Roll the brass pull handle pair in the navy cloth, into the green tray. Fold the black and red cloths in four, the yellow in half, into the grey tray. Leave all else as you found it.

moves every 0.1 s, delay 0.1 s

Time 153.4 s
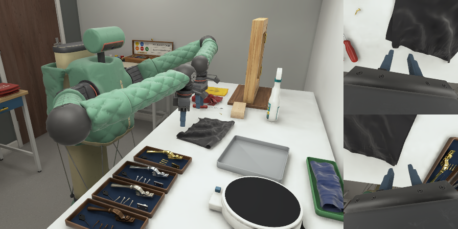C523 R515614503496600503491503400041e427571413 L535616561506600498455500411043e555553686

R525489482498517502500e513494507 L494491497498500497500
R523493484498514502500 L495494497498500497500
R518496488498511502500 L496497498499500497500
R509498494 L497498499
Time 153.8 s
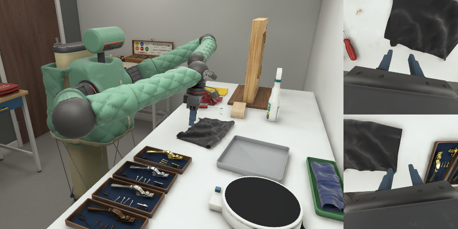C523 R523612497493600502473500404041e431569416 L534614559509599495455500411043e555551685

R502498498499502500503
hold
L499499501
hold
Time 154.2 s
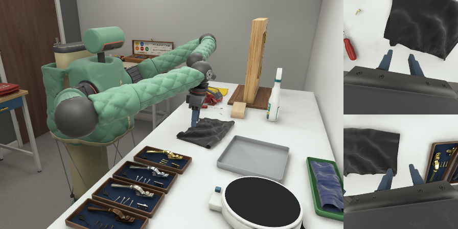C523 R524612497493600501471499404044e431568416 L533614559510599496455500411043e555551684

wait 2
L500503504500502501500
L501507507500505501497e502508505
L502512511501507502500e502512508
L503516513502508503500e503515508
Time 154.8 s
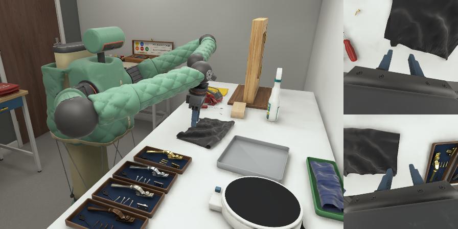C523 R524612497493600501472499404044e431568416 L534617561508600495451500413043e555553687

L503519513502508503500
L503520511501507503497
L502520509501506502500
L501521507502505502500
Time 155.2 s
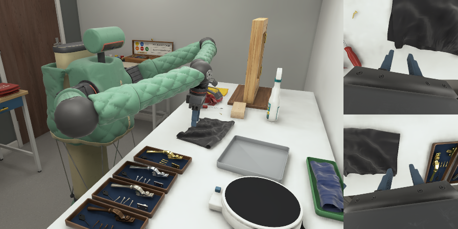C523 R524612497493600501471499404044e431568416 L535625566503600497442499419037e556560691

L501521505502503502500
L501522503502503502500
L501517502e504509496
L500512501e503506496
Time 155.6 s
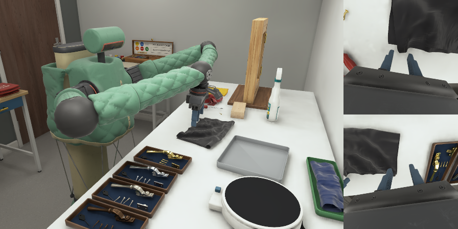C523 R524612497493600501472499404044e431568416 L536634568500600499438500422037e557565691

L499506501500500500500e502503496
Le503505497
hold
hold
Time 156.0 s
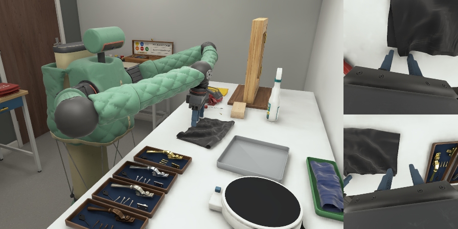C523 R524612497493600501472499404044e431568416 L536637568500600500438500422037e558566691

hold
hold
L499498499
L499497499
hold
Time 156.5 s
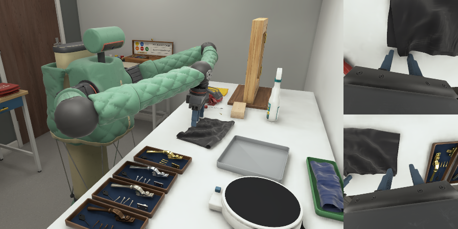C523 R524612497493600501472499404044e431568416 L536637568500600500438500422037e558565691

hold
hold
L500501500
L500503500501500501500
hold
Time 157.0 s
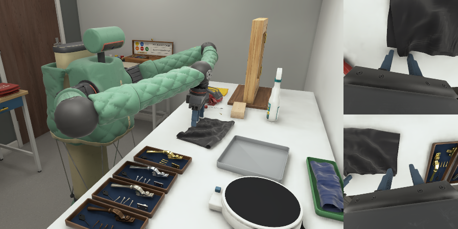C523 R524612497493600501472499404044e431568416 L537637568500600500438500422037e558566691

L499499501500500500500
L499498501
hold
L499499500500500500487
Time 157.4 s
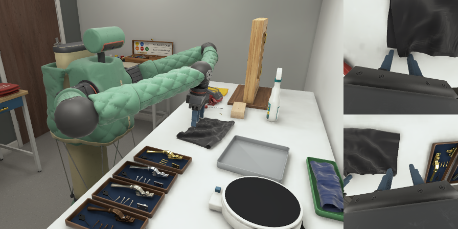C523 R524612497493600501472499404044e431568416 L537637568500600500438500422037e558566691

hold
hold
hold
hold
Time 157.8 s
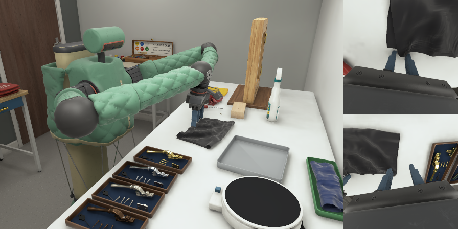C523 R524612497493600501472499404044e431568416 L537638568500600500438500422024e558566691

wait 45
L499498500500500500490
L499498500500500500490
L499499500500500500494
hold
hold
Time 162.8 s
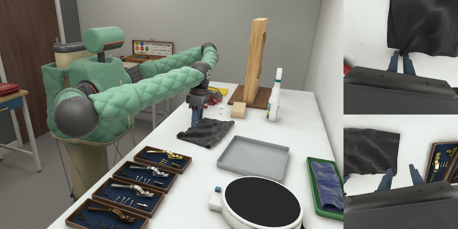C523 R524612497493600501472499404044e431568416 L537638568499600500438500422011e558566691

hold
L499498500500500500495
L499498500500500500495
hold
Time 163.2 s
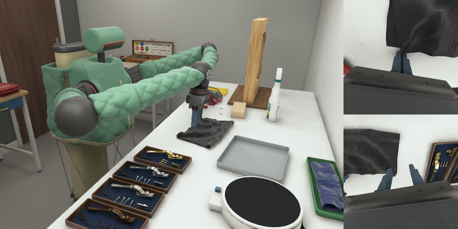C523 R524612497493600501472499404044e431568416 L537638568499600500438500422003e558566691

L499499501
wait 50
L500495501500503499500
L501492502500506499500
L503490502499511499500
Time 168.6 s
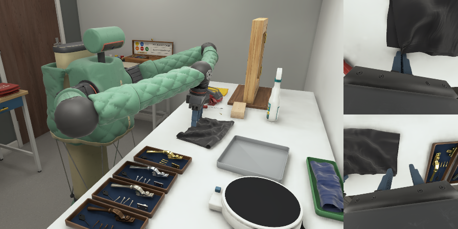C523 R524612497493600501472499404044e431568416 L537636568500600500433500426003e558566691

L504491503499513500500e499501503
L506493504500515500500
L507496504500515500500
L508498504500515500500
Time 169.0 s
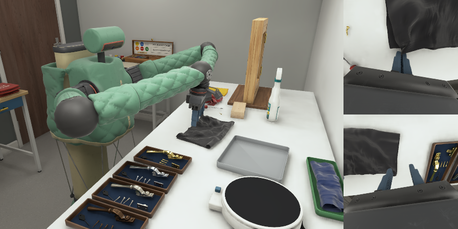C523 R524612497493600501472499404044e431568416 L539634570500600500421500439003e557566694

L509498504500515500500
L509499504500514499500
L509501503500513499500
L507503502500511500500
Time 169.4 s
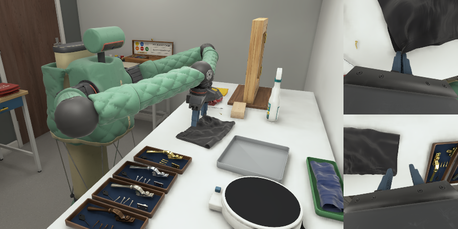C523 R524612497493600501472499404044e431568416 L544634571501600499410500457003e556569696

L505504502500508500500
L503502501e501501497
hold
hold
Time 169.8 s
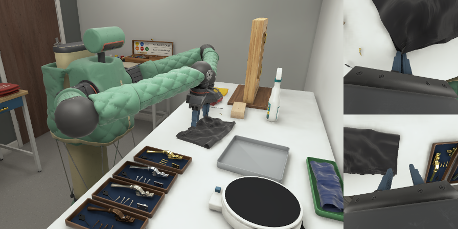C523 R524612497493600501472499404044e431568416 L546635571500600499407500463003e556569697

hold
L499499500500500500519
hold
hold
hold
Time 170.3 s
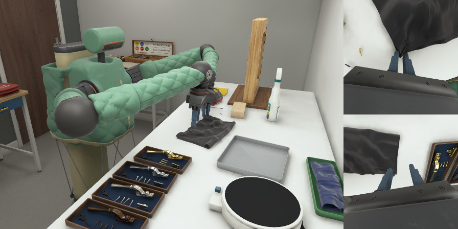C523 R524612497493600501472499404044e431568416 L546636571500600499407500463022e556569697

hold
hold
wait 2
R506499502501502500500 L499490501500499500503
R514500503501504500500 L498482502501497500506
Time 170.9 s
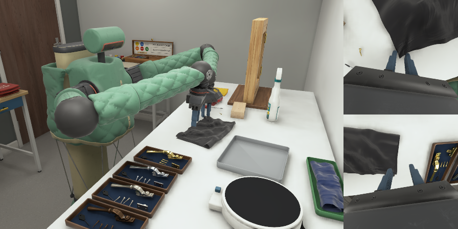C523 R525612497493600502471499404044e432568416 L545634572500600499407500463022e556569697

R523501506501506501500 L497476502501494500500
R528503509501506501500 L495477500500491500504
R531504512501506501500e532502515 L490480493499488499500
R531505514501505501500e532499517 L484485485498487499505
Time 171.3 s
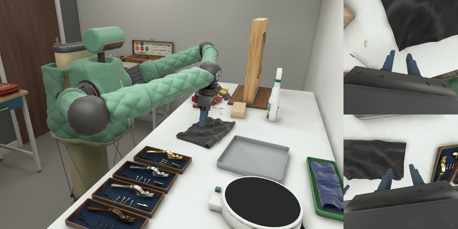C523 R536614500491600504463500407044e442569421 L544626571501600500412500452032e555565696

R530505515501505500500e533501518 L480488477497485498500
R529507516500505500500 L478490472497484498504
R525508518500504500500 L478493470497484498500e506485465
R522510520500504500500 L481496470497485498500e505485465
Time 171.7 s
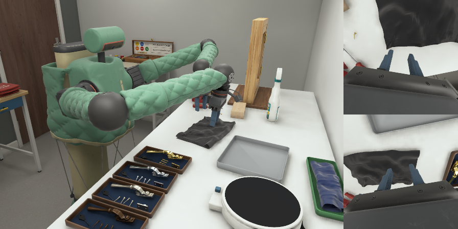C523 R550617508490599505456500410044e454568428 L535622559504600496427500432041e557558685

R518511521500504499500 L485499473498486498500
R517513524500504499500 L486503473498487498504
R515517523500504500500 L489509474499488499500
R514518523500504500500 L491512474499488499500
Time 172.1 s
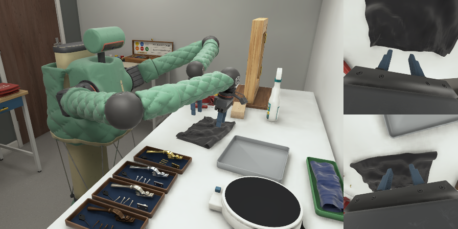C523 R557624518491599505451500413044e463571434 L530625548507600495441500419045e559553672

R511516520500503499500e520508514 L493512478499490499500
R507512514500502499500 L494509484499493499500
R502504508 L496504492
R500500503
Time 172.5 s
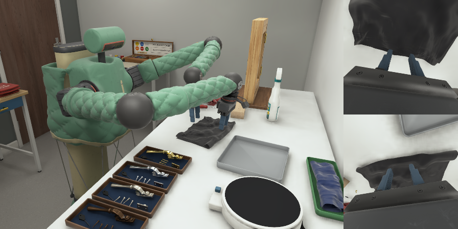C523 R560629523491599505449500414044e469572438 L528629542509600495448500414045e560553663

hold
hold
R499499500
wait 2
R499498499
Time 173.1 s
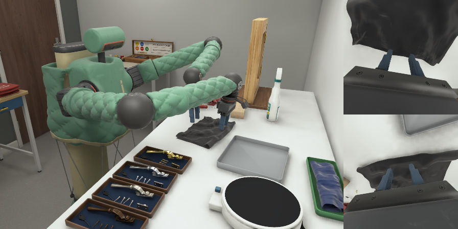C523 R560629523491599505449500414044e469572438 L529629542508600495448500415045e560553663

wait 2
R499499500
hold
R499500500 L499500500
R499502500500501500500 L500503500
R499506500 L500506500
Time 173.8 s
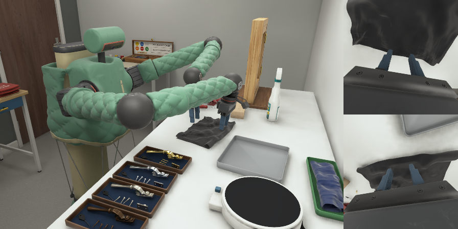C523 R560629523491599506448500414044e469573438 L529629542509600495448500415045e561553663

R499510499500501500500 L500509500500501499500
R499512499500501500500 L500511500e503508496
R498512499500502500500 L501512500500501500500e503508496
R498510499 L501511500500501500500
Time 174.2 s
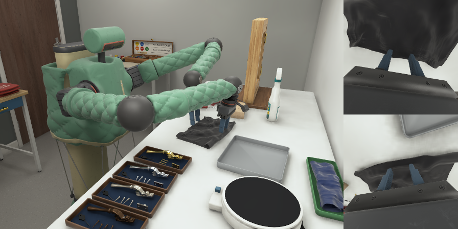C523 R560634523491599506447500415044e469575437 L529633542509599495447500415045e561555663

R499508499 L500508500
R499505500 L499504500
hold
hold
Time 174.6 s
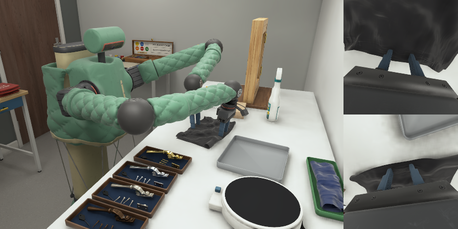C523 R560637522491599506446500416044e469577437 L530637542509599495447500415045e562557662

hold
L499499499
hold
L499500499
hold
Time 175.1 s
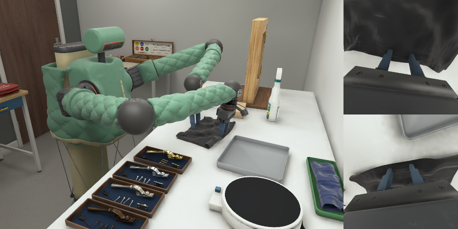C523 R560637522491599506446500416044e469577437 L530637542509599495447500415045e562557662

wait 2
R499499500
R499501500 L499500500
R499502500 L499501500
R499502500 L499502500
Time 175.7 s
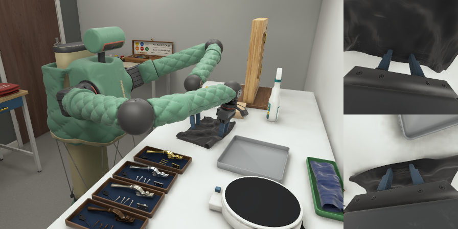C523 R560638522491599506446500416044e469577437 L530637542509599495447500415045e562557662

R499503500
hold
R499502500500500500496 L499502500500500500497
hold
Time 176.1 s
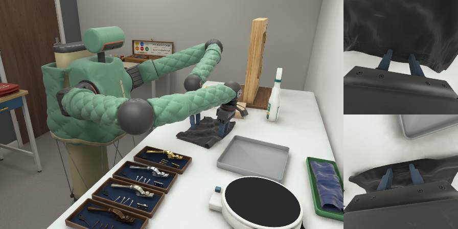C523 R560638522492599505446500416044e469577437 L530637542509599494447500415043e562557662

hold
hold
R499502500500500501496 L499501500500500499495
hold
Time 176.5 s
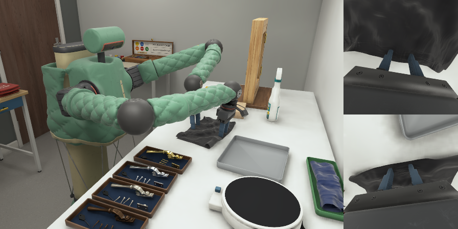C523 R560638522491599505446500416037e469577437 L530637542509599494447500415037e562557662

hold
L499502500
R498502499500500500496 L499502500501500500496
hold
L499501500
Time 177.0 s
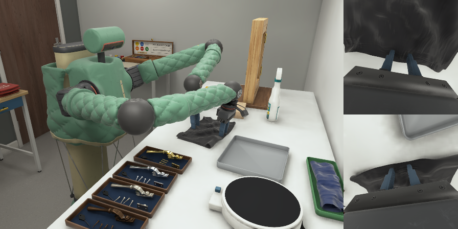C523 R560638522491599506446500416033e469577437 L530637542509599494447500415034e562557662

R499502500
R499502500500500500496 L499502500500500500496
hold
hold
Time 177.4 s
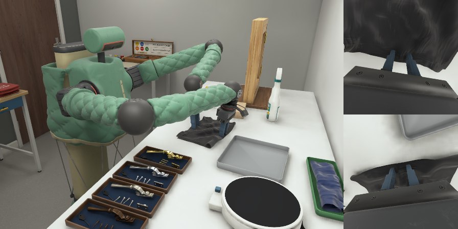C523 R560638522491599506446500416030e469577437 L530637541509599494447500415030e562557662

hold
R499502500500500500495 L499501501500500499495
hold
hold
L499502500
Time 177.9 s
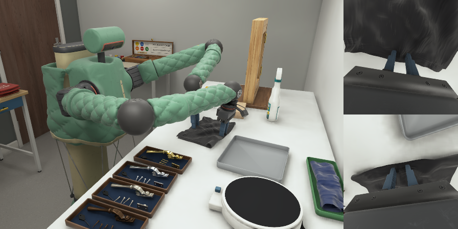C523 R560638522491599506446500416026e469577437 L530637542509599494447500415026e562557662

R498502500500500500495 L499502500501500500496
hold
hold
hold
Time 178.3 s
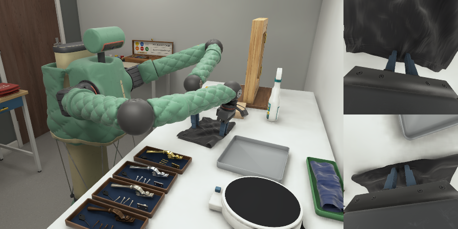C523 R560638522492599506446500416022e469577437 L530637541509599494447500415022e562557662

R499502500500500501496 L499501501500500500495
hold
L500502501
hold
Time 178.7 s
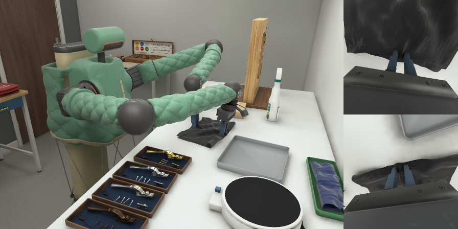C523 R560638522491599506446500416019e469577437 L530637542509599494447500415018e562557662

R499502500500500500495 L499502500500500500496
hold
hold
hold
R499502500500500500495 L499501500500500499496
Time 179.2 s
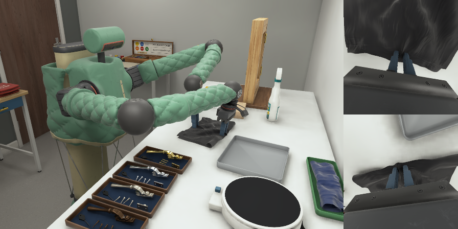C523 R560638522491599505446500416015e469577437 L530637542509599494447499415014e562558662

hold
hold
L500502501
R499502500501500500494 L500502501501500500494
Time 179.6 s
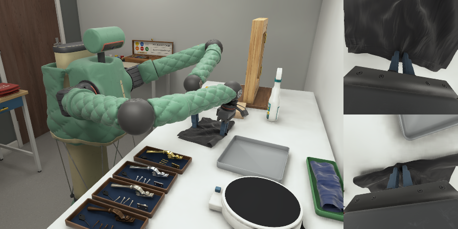C523 R560638522491599505446499416011e469577437 L530637541509599494447500415011e562557662

R499502500501500500494 L499502501501500500494
hold
hold
L499501500
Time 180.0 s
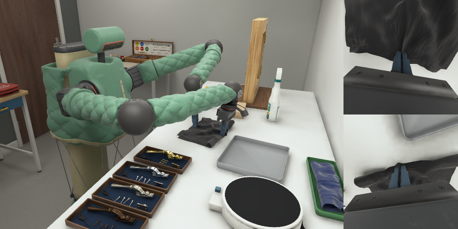C523 R560638522491599506446500416004e469577437 L530637542509599494447500415003e562557662

R499502500500500500490
L499502500
hold
hold
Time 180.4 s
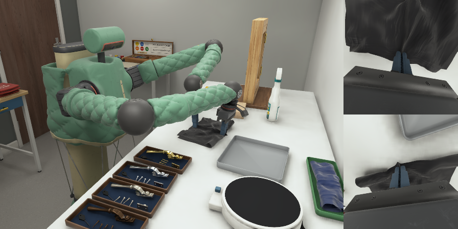C523 R560638522491599506446500416002e469577437 L530637542509599495447500415003e562557662

hold
R499503500
R499502500
hold
hold
hold
hold
L499501500
hold
L499502500
hold
hold
R499503500
hold
R499502500
hold
hold
L499501500
hold
L499502500
hold
hold
hold
hold
hold
L499501500
R499503500
L499502500
R499502500
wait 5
L499501500
hold
L499502500
hold
hold
R499503500
hold
R499502500
hold
hold
L499501500
hold
hold
L499502500
hold
hold
hold
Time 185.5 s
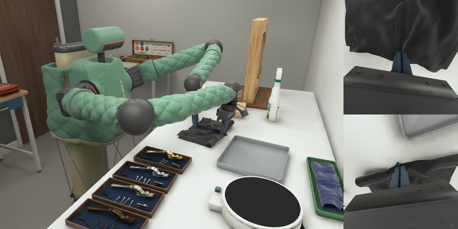C523 R560638522491599506446500416002e469577437 L530637542509599495447500415003e562558662

L499501500500500500509
hold
hold
hold
